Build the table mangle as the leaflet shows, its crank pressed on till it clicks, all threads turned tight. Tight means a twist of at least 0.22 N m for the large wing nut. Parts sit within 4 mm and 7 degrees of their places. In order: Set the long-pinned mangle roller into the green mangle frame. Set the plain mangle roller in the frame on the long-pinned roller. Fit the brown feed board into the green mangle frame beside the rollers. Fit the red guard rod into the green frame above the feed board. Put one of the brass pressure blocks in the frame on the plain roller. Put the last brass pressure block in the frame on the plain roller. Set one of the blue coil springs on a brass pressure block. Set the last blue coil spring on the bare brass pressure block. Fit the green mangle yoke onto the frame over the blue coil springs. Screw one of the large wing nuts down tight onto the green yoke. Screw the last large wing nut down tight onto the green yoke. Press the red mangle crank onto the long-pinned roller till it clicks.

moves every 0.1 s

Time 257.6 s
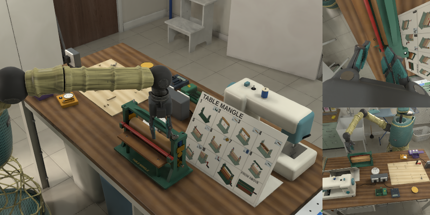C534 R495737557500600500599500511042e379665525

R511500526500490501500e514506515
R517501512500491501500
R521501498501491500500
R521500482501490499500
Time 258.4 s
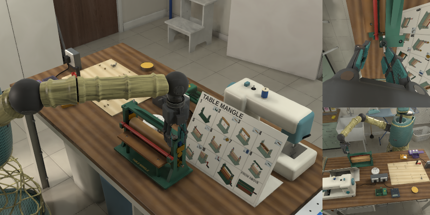C534 R508738544499600501592500540042e389676526

R488499481500491500500
R480498495499490500500
R476499507499490500500
R475499520500491500500
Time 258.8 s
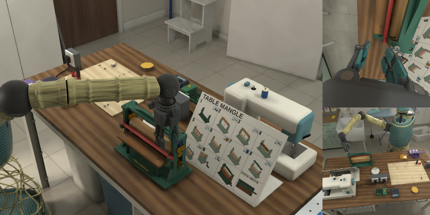C534 R499738543500600500585500553042e382673519

R478499530500491500500e488490495
R486499533500490500500e496494501
R497499528500490501500e504499508
R509500519500490501500
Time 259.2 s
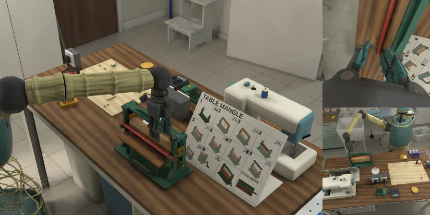C534 R495737555499600500576501565042e380670519

R520501509500490500500
R528501497501490500500
R532500485501490500500
R532501474500491500500
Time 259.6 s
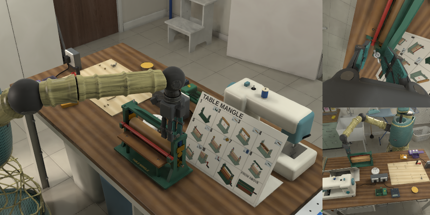C534 R507737552499600501565500576042e389676525

R525501470500491500500
R513500472500490499500e508515494
R500499477499490499500
R486499485499491499500
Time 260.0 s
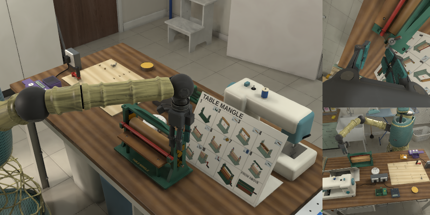C534 R512738542499600501555500584043e393683525

R475500494499491499500
R468499505500490500500
R466498514500490501500e476488478
R473498521500490500500
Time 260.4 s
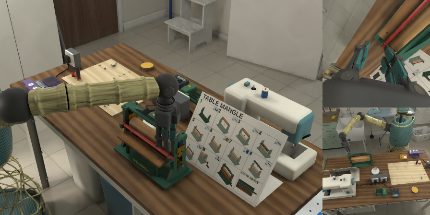C534 R498738544500600500540500592042e383677514

R483499523500490500500
R498500522500490501500
R513500518500491501500
R527500511500491500500
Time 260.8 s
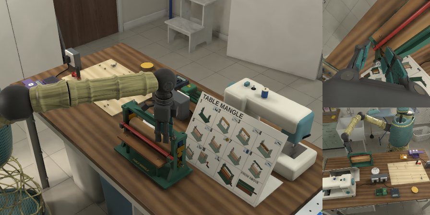C534 R498738551499600500528500596041e383676516

R536500503500490500500
R540501495501490500500e531524525
R537502489500491500500e529527522
R525501482500491499500e520521513
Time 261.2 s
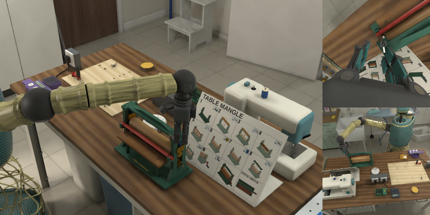C534 R514738550498600500513500599042e396686528

R512499480500490499500
R496499480500490499500
R482500482499491499500
R469499488499491499500
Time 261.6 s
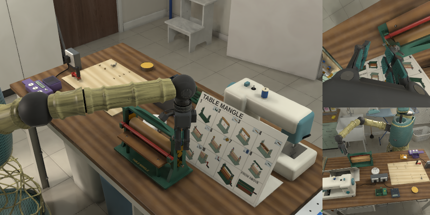C534 R512739541499600500497500600042e395687523

R463498496500490500500
R466498504500490500500
R474500511500490500500e482494480
R488500519500490501500e495499494
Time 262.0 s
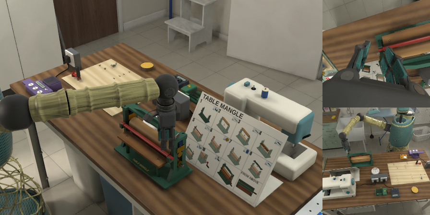C534 R499738543500600500481500598042e383681511

R501499522500490501500
R513499524500491501500
R520499521501493500500
R518501514501495500500
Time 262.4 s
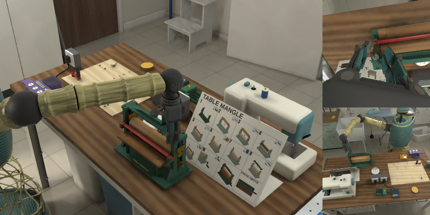C534 R504738551499600500470499595042e389682517

R512501507500497500500
R505499503
R501498502
hold
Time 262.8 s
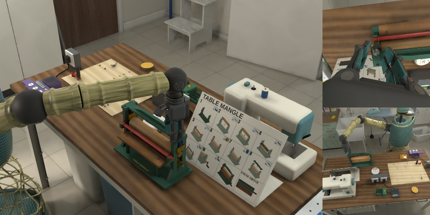C534 R507738553499600500468499595042e392683521

R500500500500500500460
R500500500500500500460
R499500500500500500460
hold
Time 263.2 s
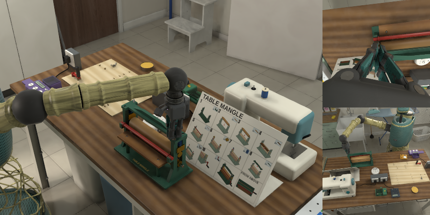C534 R507738553499600500468499595005e392683521

hold
R500500501
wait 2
R500500500500516500500
R500500500500532500500e499496504
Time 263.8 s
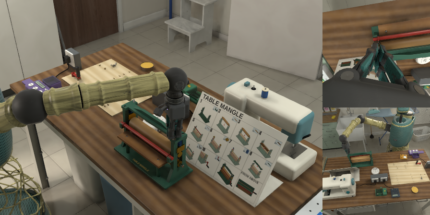C534 R507738553499600501477499597004e391683522

R500500500499538500500
R500500500500538500500
R500500500500538500500e499493506
R500500500499538500500
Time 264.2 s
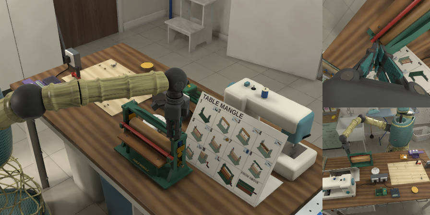C534 R507738553499600501528499596004e391680524

R500501500499538500500
R500501500499535500500e499494507
R500500500500522500500
hold
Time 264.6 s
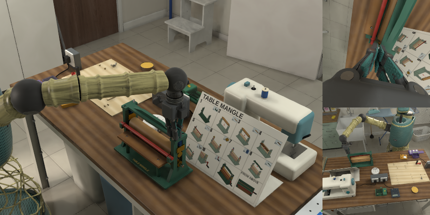C534 R507738553499600501573500568004e390677527

hold
R500500500500501500518
hold
R500500500
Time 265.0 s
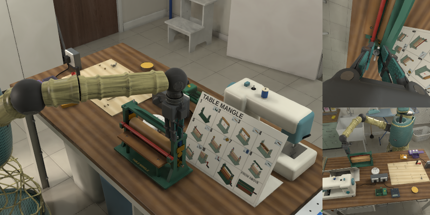C534 R507738553500600501574500567025e390677527

hold
hold
hold
R499493501
R499485501
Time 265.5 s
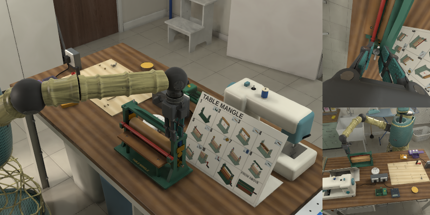C534 R507737553499600501574500567024e390677527

R499474502
R500467506500499500500
R499468520499496500500
R498474535499493500500e503493520
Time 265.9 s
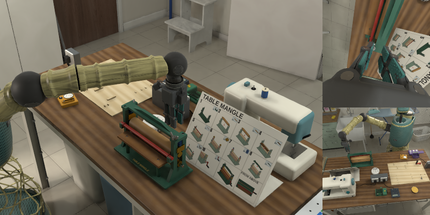C534 R507724559500600500571500570024e390673532

R498485549500490500500e505496522
R497495555500488500500e506496524
R498500553500489500500e506497524
R498500545500491500500e506499521
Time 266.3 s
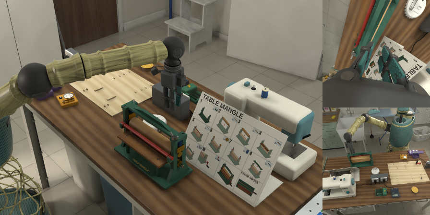C534 R506721582500600500559500581024e392672543

R498500532500493500500
R499500519500496500500
R499500508501498500500
hold
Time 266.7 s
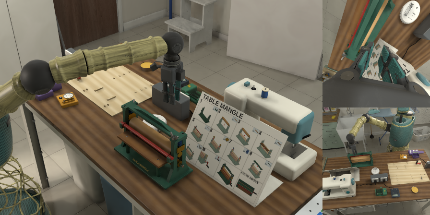C534 R506721589500600500554500584024e393671548

hold
hold
B500500501
B499500507
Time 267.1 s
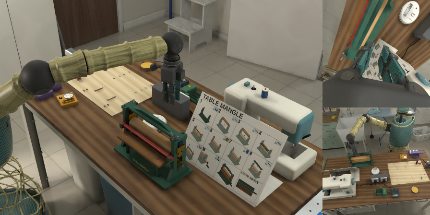C534 R506721589500600501554500584024e393671548

B497500519
R500499503 B496500532
R500499504 B494500545
R500500503 B492500555
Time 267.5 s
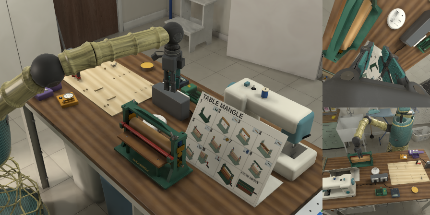C534 R507721611499600501546500589024e398672559

B491500563
R499499502 B491499569
B490499573
B490499573
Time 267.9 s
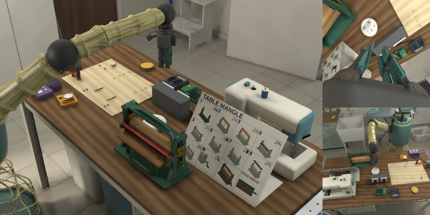C534 R501721661499600500527500596024e406672587

B490499570
B491499566
B492499559
B493500550
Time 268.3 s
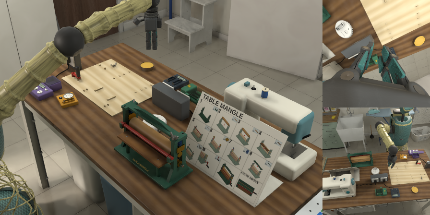C534 R483721711499600500505500600024e407672615

R500499498 B495500538
B497500526
R501500498 B498500513
R501500498
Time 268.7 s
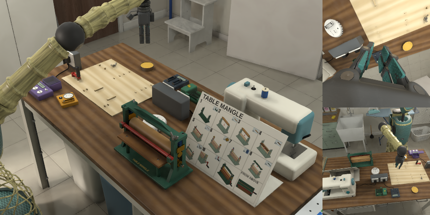C534 R476721724499600500498500600024e406671626

hold
hold
hold
hold
hold
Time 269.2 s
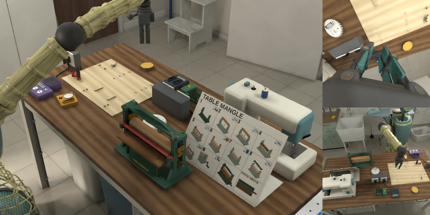C534 R476721723499600500498500600024e406671626

R497503504500499500500
R493507510500498500500
R486514518500495500500
R480520525500493500500
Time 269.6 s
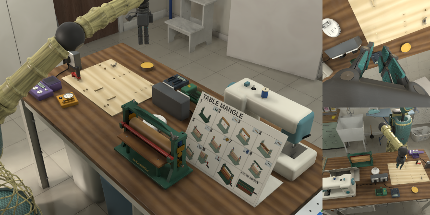C534 R473724727499600500494500600024e405672628

R475525532500492500500
R473529537500490500500e499509521
R471531539500489500500e499512523
R471532539500490500500e497512525
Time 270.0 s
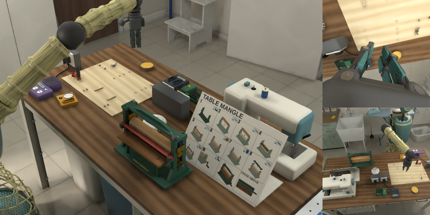C534 R463735741499600500482500598024e404675637

R470531539500490500500e496513527
R471530539501490500500
R471531539501490500500
R471531539501490500500
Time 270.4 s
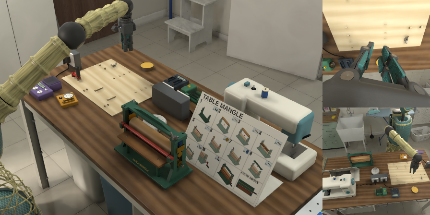C534 R449751760499600500465500594024e402681650

R471531539500490500500e493519531
R471530538500490500500e493521531
R471531538501489500500e490521531
R471530538501490500500e488522532
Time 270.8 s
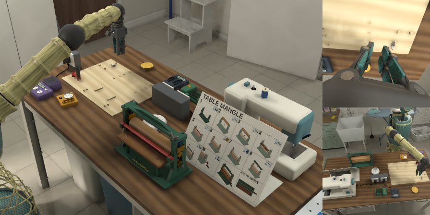C534 R436765777499600500450500587024e398690665

R473527534500491500500e488521529
R479522528500492499500e490518524
R486516519501495499500
R491509511501497500500
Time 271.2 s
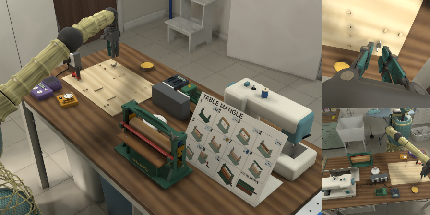C534 R427774789500600499441500581024e393699676

R496503505
hold
hold
hold
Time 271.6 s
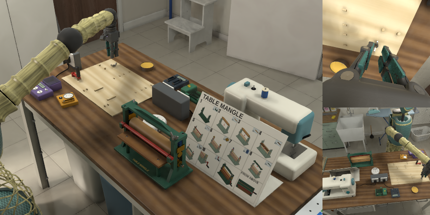C534 R425776791500600500439500580024e393700677

R500504500
R500510500
R500518500
R501524500
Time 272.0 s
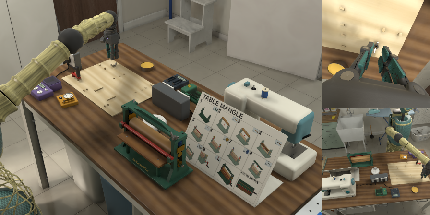C534 R425780791500600500439500580024e393701677

R500524499
R500520500
R500515500
R499511500
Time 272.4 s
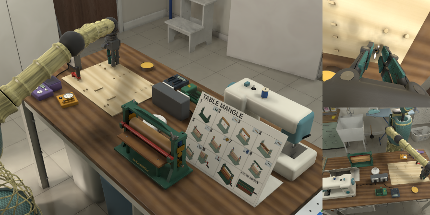C534 R426790791500600500439500580024e394705678

R500506500
hold
hold
R499500500500500500476
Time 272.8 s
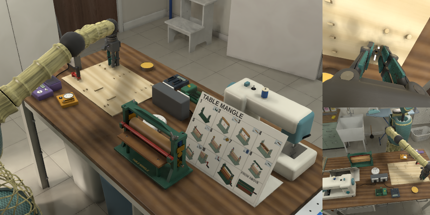C534 R426791791500600500439500580024e394705679

hold
hold
hold
hold
hold
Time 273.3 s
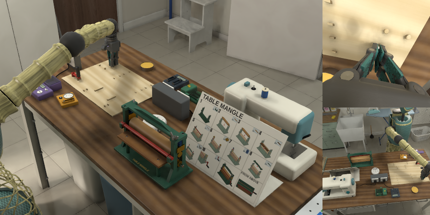C534 R425791791500600500439500580004e394705679

R500494500
R500486500e501497496
R500476499
R501469498500501500500
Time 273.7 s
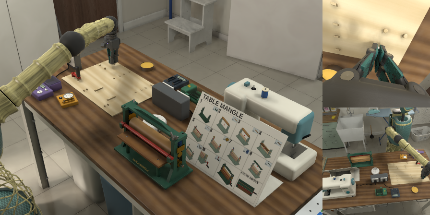C534 R426786791500600500439500580004e394703677

R503459493500502500500
R506453485500504500500
R512456471500508500500e507470472
R517463460500512501500e512469462
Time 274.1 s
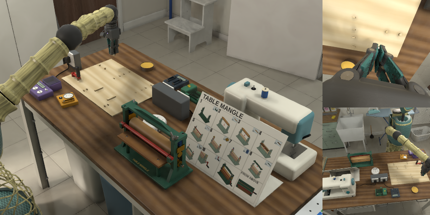C534 R429767784500600501445500584004e395692670

R521470453499513501500e513470457
R522474450499514500500e513472456
R522476450499515500500e511474455
R523476449499515501500
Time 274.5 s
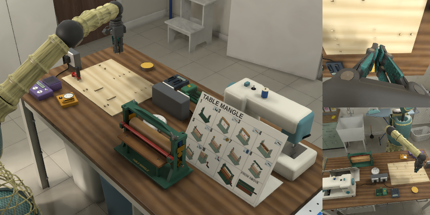C534 R438755763500600500465500594004e400679650

R523477449500514501500
R522477450500514500500e505480456
R522476450499515500500e504483458
R523476449499515500500e502484459
